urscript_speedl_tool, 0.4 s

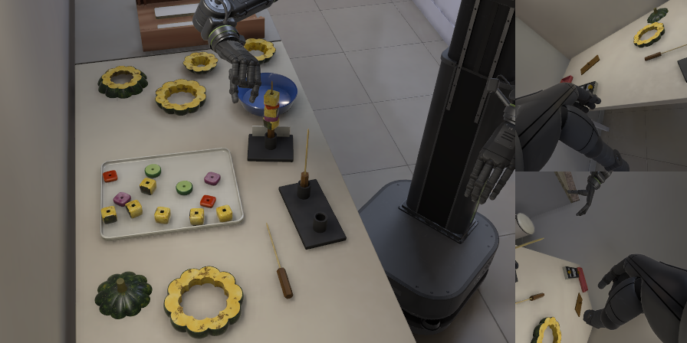R -27 762 1003, -4 75 -66, 69 -45 -56, 23, tips 13 15 105, 13 64 105, 5 37 62, -8 34 56, -18 32 50. L 416 796 803, 0 100 0, 66 0 75, 81, tips 13 10 103, 18 -89 104, 3 -90 105, -11 -90 102, -24 -88 86. Base. Camera 1850, 0 70 72, 100 0 0

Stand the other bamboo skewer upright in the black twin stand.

speedl(in_tool([-0.001, -0.003, 0.000, 0.00, 0.00, 0.00]), a=5) # right
rq_move(184) # right
set_thumb([0.000, 0.000, 0.000]) # right
set_index([0.000, 0.000, 0.000]) # right
set_middle([0.000, 0.000, 0.000]) # right
set_ring([0.000, 0.000, 0.000]) # right
set_little([0.000, 0.000, 0.000]) # right
speedl(in_tool([0.002, -0.001, 0.000, 0.00, 0.00, 0.00]), a=5) # left
rq_move(0) # left
set_thumb([0.000, 0.000, 0.000]) # left
set_index([0.000, 0.000, 0.000]) # left
set_middle([0.000, 0.000, 0.000]) # left
set_ring([0.000, 0.000, 0.000]) # left
set_little([0.000, 0.000, 0.000]) # left
set_base([0.161, -0.235, 0.560])
